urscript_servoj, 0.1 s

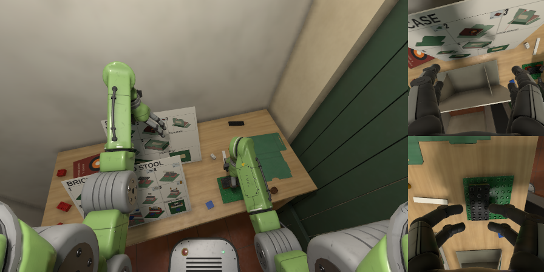R joints -11 -22 46 75 138 122 -42, 424 -133 79, 1 0 -100, -98 -19 -1, 41, tips 18 -28 131, 18 28 131, -18 29 131, -18 -28 130. L joints 5 -8 88 35 67 -156 152, 518 235 303, 0 0 -100, -1 -100 0, 126, tips 18 74 147, 18 -74 147, -18 -74 147, -18 74 147. Torso joints 826. Base. Head 0 55. Camera 103 0 863, 57 0 -82, 0 -100 0
servoj([-0.1871, -0.3758, 0.7999, 1.3033, 2.4052, 2.1315, -0.7374]) # right
rq_move(173) # right
set_thumb([0.018, -0.028, 0.131]) # right
set_index([0.018, 0.028, 0.131]) # right
set_middle([-0.018, 0.029, 0.131]) # right
set_ring([-0.018, -0.028, 0.130]) # right
servoj([0.0850, -0.1359, 1.5421, 0.6140, 1.1765, -2.7292, 2.6544]) # left
rq_move(0) # left
set_thumb([0.018, 0.074, 0.147]) # left
set_index([0.018, -0.074, 0.147]) # left
set_middle([-0.018, -0.074, 0.147]) # left
set_ring([-0.018, 0.074, 0.147]) # left
set_torso([0.826])
set_base([0.000, 0.000, 0.0000])
set_head([0.0001, 0.9607])

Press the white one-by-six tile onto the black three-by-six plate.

servoj([-0.1875, -0.3727, 0.7990, 1.2990, 2.4039, 2.1330, -0.7377]) # right
set_thumb([0.018, -0.028, 0.130]) # right
set_middle([-0.018, 0.028, 0.131]) # right
servoj([0.0850, -0.1371, 1.5420, 0.6155, 1.1761, -2.7287, 2.6540]) # left
set_base([0.000, 0.000, -0.0003])
set_head([0.0021, 0.9604])
